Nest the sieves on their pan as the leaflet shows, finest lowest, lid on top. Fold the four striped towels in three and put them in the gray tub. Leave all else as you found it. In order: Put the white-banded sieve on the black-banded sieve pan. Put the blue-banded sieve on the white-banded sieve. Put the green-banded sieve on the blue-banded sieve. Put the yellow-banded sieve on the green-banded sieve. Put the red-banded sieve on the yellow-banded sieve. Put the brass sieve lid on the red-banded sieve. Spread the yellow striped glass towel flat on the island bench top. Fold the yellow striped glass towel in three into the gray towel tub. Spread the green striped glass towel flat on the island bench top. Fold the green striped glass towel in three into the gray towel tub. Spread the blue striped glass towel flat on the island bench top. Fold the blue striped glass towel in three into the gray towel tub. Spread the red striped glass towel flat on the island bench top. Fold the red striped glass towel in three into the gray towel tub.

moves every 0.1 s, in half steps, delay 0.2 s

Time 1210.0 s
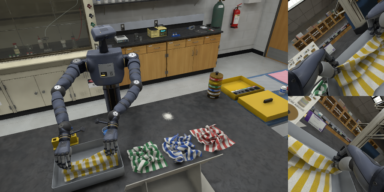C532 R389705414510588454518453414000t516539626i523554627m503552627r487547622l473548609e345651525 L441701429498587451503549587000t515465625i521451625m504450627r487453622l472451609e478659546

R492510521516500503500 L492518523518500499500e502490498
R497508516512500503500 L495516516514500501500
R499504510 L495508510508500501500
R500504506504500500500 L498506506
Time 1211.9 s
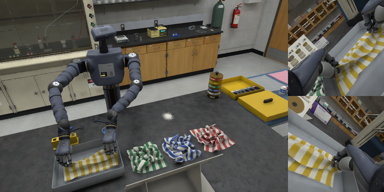C532 R387708420507595468520468407000t516539626i523554627m503552627r487547622l473548609e342644525 L438707436498595468503532595000t515465625i521451625m504451627r487453622l472451609e479658545

R503454490496500500500 L503450490496500500500
R502454494496500500500 L503450492496500500500
R500452498 L500450500
R496454506 L497450508
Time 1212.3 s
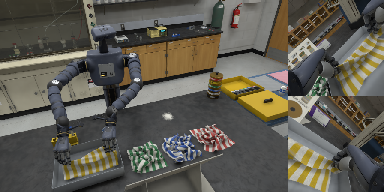C532 R387701418508594466520465409000t516539626i523554627m503552627r487547622l473548609e342641525 L439698434499594465503535594000t515465625i521451625m504451627r487453622l472451609e480654545

R493452510 L495450512502500500500e514470497
R495452514502498502500 L493448514
R495452514504498502500 L493450516504500500500
R495454516504500500500 L493452516
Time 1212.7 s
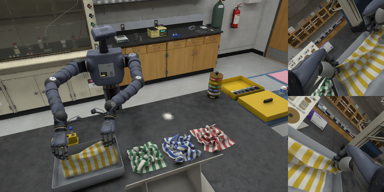C532 R387692418508593465520464409000t516539626i523554627m503552627r487547622l473548609e339635525 L438689435499593464503536593000t515465625i521451625m504451627r487453622l472451609e483649544

R493454516504500500500 L493452516504500498500
R493454518504500500500 L493452518504500498500
R490456521504500500500 L490452521506500500500
R490458525506500500500 L490458527506500500500
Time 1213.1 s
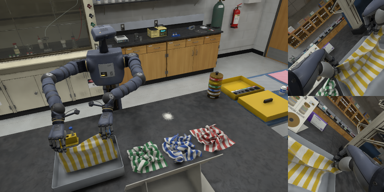C532 R385680422507594467521466408000t516539626i523554627m503552627r487547622l473548609e334628527 L437677439499594467503533594000t515465625i521451625m504451627r487453622l472451609e485644544

R490460529508500503500 L488460529506500498500
R488460531508500503500 L488460531506500500500e510470503
R488460533506500500500 L488462531508500501500
R488462533506500500500 L488462533508500499500
